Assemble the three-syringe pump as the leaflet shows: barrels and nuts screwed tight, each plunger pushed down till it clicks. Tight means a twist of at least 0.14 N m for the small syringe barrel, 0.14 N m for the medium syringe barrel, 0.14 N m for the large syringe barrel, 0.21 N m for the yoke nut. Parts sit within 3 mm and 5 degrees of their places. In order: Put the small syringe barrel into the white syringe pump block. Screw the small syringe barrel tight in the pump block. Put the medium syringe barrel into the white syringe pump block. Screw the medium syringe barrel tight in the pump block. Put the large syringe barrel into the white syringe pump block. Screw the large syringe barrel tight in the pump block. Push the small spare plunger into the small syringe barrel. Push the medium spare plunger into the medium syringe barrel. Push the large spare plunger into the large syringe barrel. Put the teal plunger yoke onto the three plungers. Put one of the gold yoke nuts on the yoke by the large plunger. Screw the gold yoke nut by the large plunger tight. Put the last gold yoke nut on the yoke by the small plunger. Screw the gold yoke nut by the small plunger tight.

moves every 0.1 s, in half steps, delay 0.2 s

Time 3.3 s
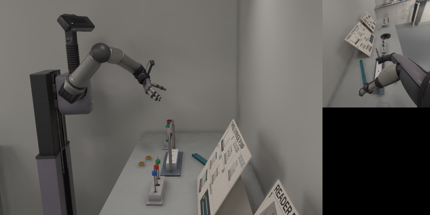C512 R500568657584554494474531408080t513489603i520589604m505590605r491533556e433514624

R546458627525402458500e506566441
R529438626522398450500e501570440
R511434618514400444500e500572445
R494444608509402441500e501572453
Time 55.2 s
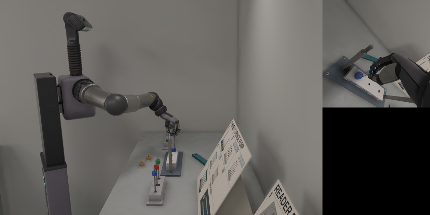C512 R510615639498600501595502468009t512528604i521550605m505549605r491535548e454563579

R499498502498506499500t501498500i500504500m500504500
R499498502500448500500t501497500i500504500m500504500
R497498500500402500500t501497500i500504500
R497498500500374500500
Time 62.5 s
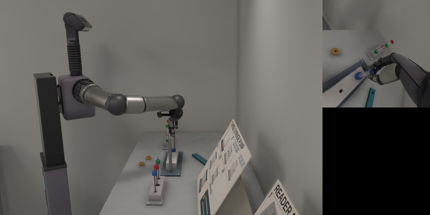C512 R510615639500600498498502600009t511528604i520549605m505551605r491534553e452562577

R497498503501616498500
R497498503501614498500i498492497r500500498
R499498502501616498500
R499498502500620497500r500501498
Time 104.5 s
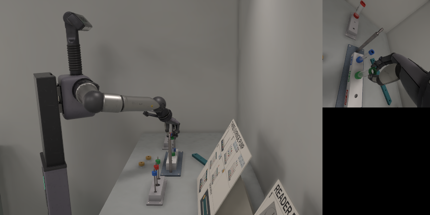C512 R508614624499600498574502567014t512527604i520554605m505553605r492534551e432556567

R500498503500626497500
R500496503498636496500t504511497r500501498
R502496504498642496500
R502496504498644496500t503510497i499494498m500494498
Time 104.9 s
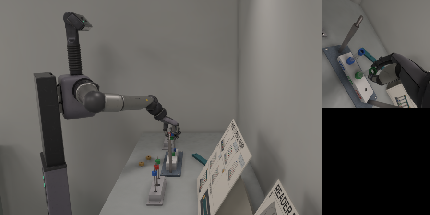C512 R508614624498600500600502508014t512527604i520554605m505553605r492534549e434557568

R500496503497626497500t501504499i499497499m500498499r500499500
R500496503497604497500t499500500i500501500m500501500r500499501
R499496502496568499500t500499500i500503500m500502500
Rt501498500i500504500m500503500
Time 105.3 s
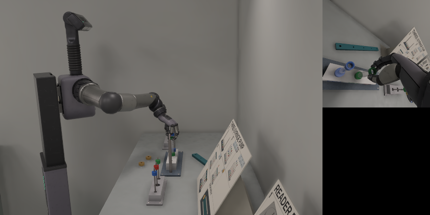C512 R508614624499600501576502435015t512526604i520554605m505553605r492535548e450560575

Rm500503500
Ri500501500m500502500
hold
hold
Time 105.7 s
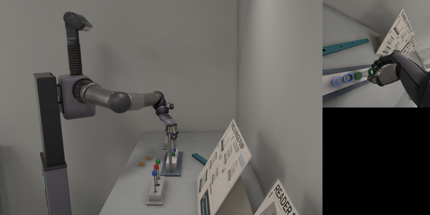C512 R508614624500600500554500416021t512523604i520557605m505556605r492534549e456561580

R500500503500478500500
R500500503500450500500
R499500502501414498500t500499500r500500503
R497498500501386498500
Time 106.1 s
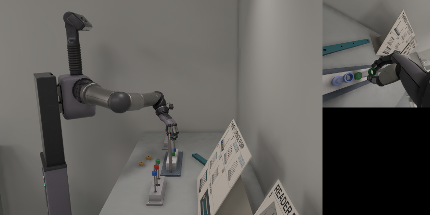C512 R509614624499600500559500419021t512523604i520557605m505557605r492534549e456561580

R497498500501368498500t500499500
R499496502500360500500
R497498503501364498500t500499500m500501500r500500502
R499496502501370498500r500499503
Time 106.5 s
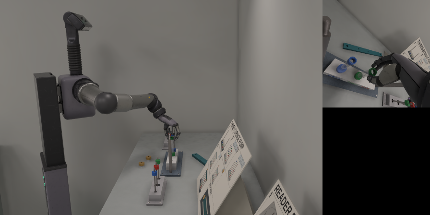C512 R508614624499600500595501470022t512522604i520557605m505557605r492534552e443559572

R502496501503378497500
R503496500503384497500r500500502
R504496501503388497500
R504496501503386497500
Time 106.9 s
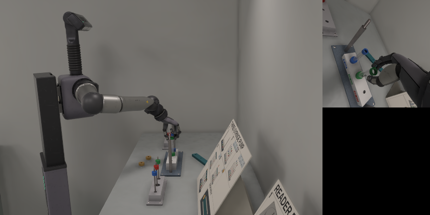C512 R508614624498600500591502542023t512522604i520557605m505558605r492533554e432558567

R502496504503382497500
R500496506503374497500t501499500
R500498506503366497500
R500496506503360500500
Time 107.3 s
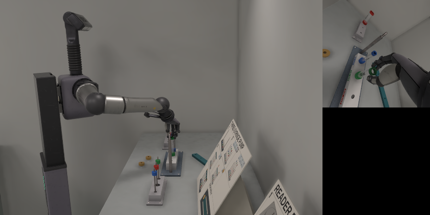C512 R508615624499600499547502588023t512522604i520557605m505558605r492534555e434559568

R499496504503356500500t500501500
R499496504503370500500t500505500i500496500m500495500
R499498504503392500500
R499498502500440500500t500504500i500496500
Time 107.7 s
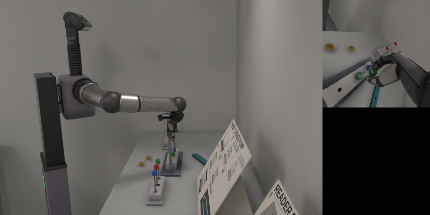C512 R509614624500600499470500596024t513521604i520557605m505558605r492534555e449559575

R499498502500496500500t500499500i500496500m500495500
R497498500498554499500i499500500m500495500
R497498500498598499500t500502500i499500500m500500499
R498498499498626499500t500509498i499498499m500499498r500500499
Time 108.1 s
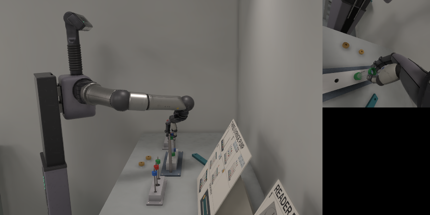C512 R509614624500600500444500583017t513523605i521553605m505553606r492534555e457559581

R498500499500640500500t501514496i499495498m500496497r500500497
R499498502503640500500t502513496i499494498m499494498
R497498503503636500500i499493498m499493498
R499496504501628498500r500500498
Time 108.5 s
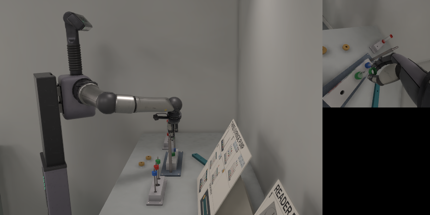C512 R509615624500600498510502600015t512526604i520554605m506554605r492534553e445559573

R499498504501620498500r500500498
R499498504501616498500r500500498
R499498502501614498500
R500498503501616498500r500500498
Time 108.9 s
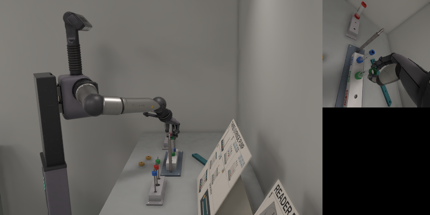C512 R508615624499600498573502568014t512526604i520553605m505553605r492534551e433560567

R500498503500622497500
R502498501500632497500
R502498501500640497500r500501498
R502498501500644497500
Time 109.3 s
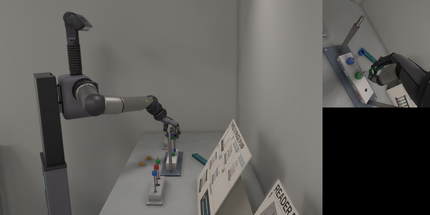C512 R508615624498600500600502508014t512526604i520553605m505553605r492534549e433560567

R502498501497638497500t502507498i499496499m500496498r500500499
R500496500496616499500t500501500i500499500m500499500r500499501
R499496502496578499500t500499500i500502500m500502500
R499496502497522500500t500498500i500503500m500503500
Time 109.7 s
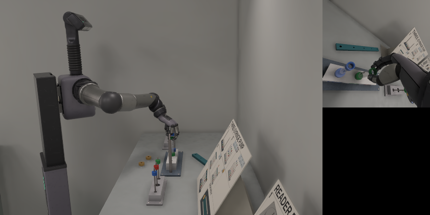C512 R509615624500600502576501435015t512525604i520553605m505553605r492535547e448559574

R497498500499466502500i500504500m500503500
R497500500499414502500i500502500
R497500500500382500500
R497498500500364500500
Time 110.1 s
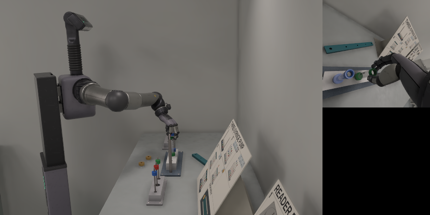C512 R509614624500600501570501428021t512523604i520556605m505556605r492534548e453559578

R499498502500360497500
R499498502500364497500t501499500m500501500r500500502
R500498500501372498500i500501500r500500504
R502496501501380498500r500500505
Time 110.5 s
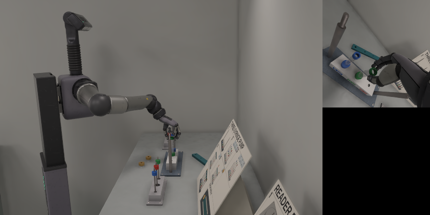C512 R508615624498600500600502495021t512523604i520556605m505556605r492534548e438560569

R503496500503386497500t500499500r500500504
R503496500503386497500r500500503
R504496501503384497500
R502496504503378497500
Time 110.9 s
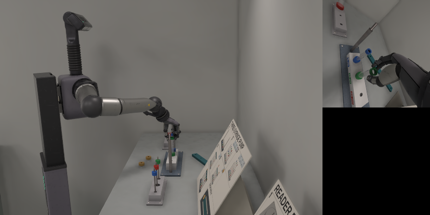C512 R508615624498600499580502560023t512522604i520557605m505557605r492534554e431561567

R500496506503368497500r500500501e576486529
R500496506501362498500
R500496506503356500500
R500498506503358500500t500503500i500497500m501496500
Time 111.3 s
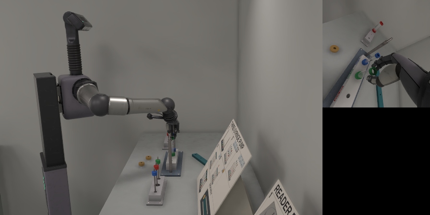C512 R509615623500600499523501597023t512521604i520557605m505557605r492534555e438560569

R499496504503378500500t500504500i500496500m501495500
R497496503503408500500t500504500m500495500
R499496502500464500500t500504500i500496500
R497498500500518500500t500502500i500499500
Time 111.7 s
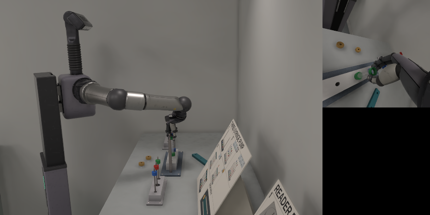C512 R509615624500600500449500586018t513524604i520555605m506554605r492534556e454557579

R497498500498574499500t500506498i499497499m500497498r500500498
R497500500498612499500t501508498
R497498500500634500500i499497499r500500497
R497498500501640498500t502508498i499496499m500496499
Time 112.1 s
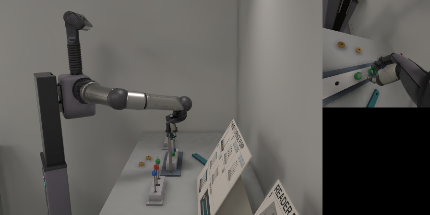C512 R509615624500600499460501592016t512525604i520554605m505553605r492534555e455557579

R497498503503638500500t503509497m500495498r500500498
R497498503501632498500t503510497i499495498r500500498
R497498503501626498500r500500498
R497498503501618498500r500500498
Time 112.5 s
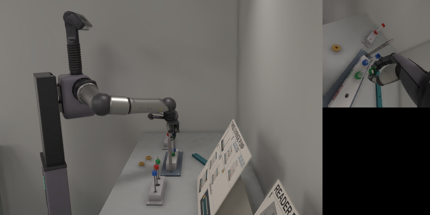C512 R509615624499600498536502593015t511526604i519554605m505553605r492534552e439560570

R499498504501614498500
R499498504501614498500r500501498
R499498504500618497500
R499498504500626497500
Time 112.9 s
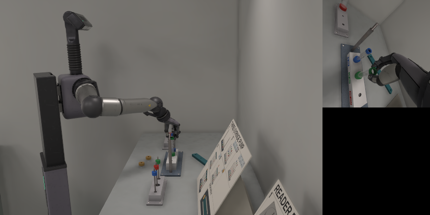C512 R508615624498600499586502550015t511526604i519554604m505552605r492534550e431561567

R502498504498636496500r500501498
R502496504498642496500
R502496504498644496500t503509498r500501499
R503496503497628495500t501504499i500498500m500498500
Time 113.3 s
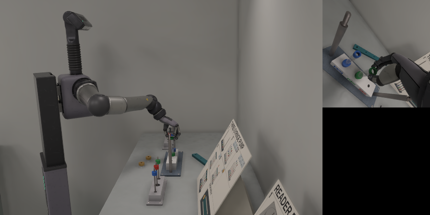C512 R508615624498600501598502481015t512526604i519554604m505552604r492535548e437561569

R503496503495606496500t500500499i500501500m500501500r500499501
R500496503496572499500t500499500i500502500m500502500
Rt501499500i500503500m500502500
R499498502i500501500
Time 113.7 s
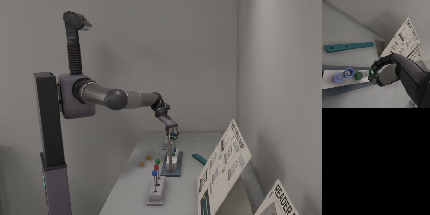C512 R509615624500600501563501422017t510524604i520554605m505553605r492535547e453557578

Ri500499500
hold
Rt501501500
R499500502500494500500
R499498502500472500500
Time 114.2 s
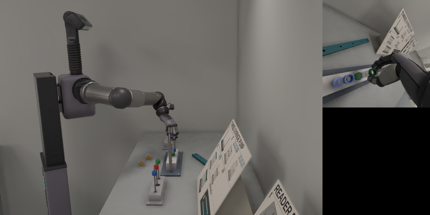C512 R509615624500600500554500416019t511523604i519555604m505555605r492535548e457556581

R499498502500444500500
R499498502501410498500
R499498502501382498500
R497498500501364498500
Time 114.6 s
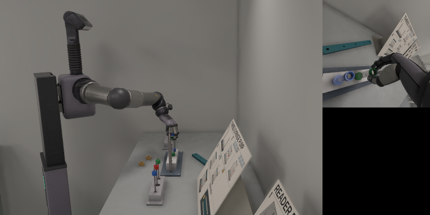C512 R509615624499600500564500423019t512523604i519555604m505555605r492535548e454557579

R497498500500358497500t499501499
R499498502500360497500
R499496502500366497500
R502496501501372496500
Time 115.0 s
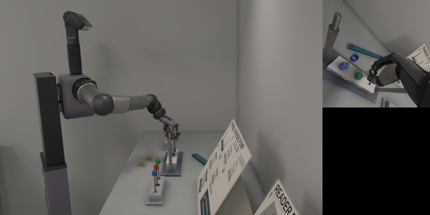C512 R508615624498600500599502484019t512523604i519555605m505555605r492535548e438561569

R502494501503376497500
R502496501503376497500
R502496501503374497500m500500499
R500496503501368498500t500499501
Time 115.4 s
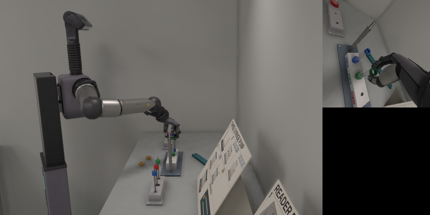C512 R508615624498600499583502555019t511524603i520555605m505556605r492535548e430563567

R499496504501362498500
R499494504503358500500
R499496504504356498500i500498499
R499496504503364500500t501504500i500502500m500502501r500499508
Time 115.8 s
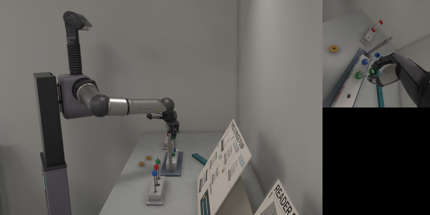C512 R509615624499600498525502597020t511523604i520556605m505556604r492535548e440561570

R499496504503386500500i500502501
R499496504502428501500t501504500i500503501
R497496503500486500500t501503499i500500501m500499499r500500501
R497498503500542500500t501507498i500497499m500496499r500501498
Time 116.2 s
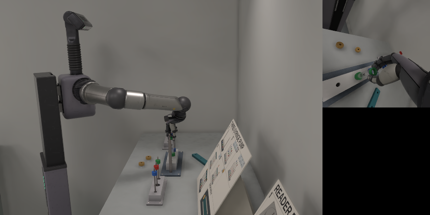C512 R509615624500600499450501587020t512524604i520557605m505557605r492533554e456556580

R497498500498590499500t501512496i500494498m500494498r500500497
R497498500500622500500
R496498502500638500500t502512497m500496499r500500498
R496498505501642498500r500500498e397530442
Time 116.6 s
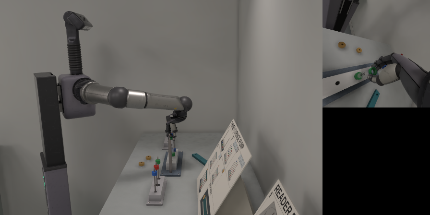C512 R509615624500600499458501591016t512526604i520555605m505555604r492534554e454556579

R496498505501640498500i499496499r500500498
R497496503501634498500t504511497r500500498
R499496504503630497500r500500498
R499498504503624497500
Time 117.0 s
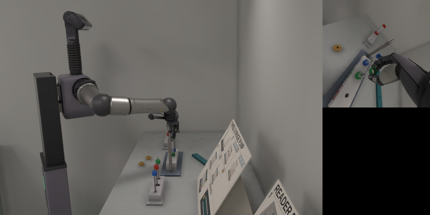C512 R509615624499600498534502594015t511527604i520555604m505554604r492534551e438561569

R499498504501624496500t504510497r500501498
R500498506501624496500
R500498506501630496500
R502496504501636496500
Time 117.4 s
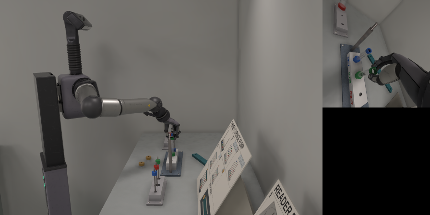C512 R508615623498600499588502548015t512527604i520555604m505554604r492534549e431562567

R502496504500642497500r500501499
R503496503498644496500
R503496503497634497500t502505499i499498500m500498500
R503496503495612496500t500501500i500501500m500501500r500499501
